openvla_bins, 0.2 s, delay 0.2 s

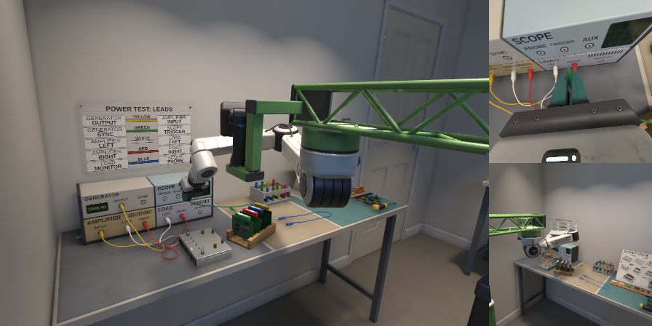R -230 134 1070, -42 57 71, 81 -11 57, 11. Base. Camera 548, 4 -97 -24

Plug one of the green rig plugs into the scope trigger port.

125 128 133 130 129 129 0 128 128 128
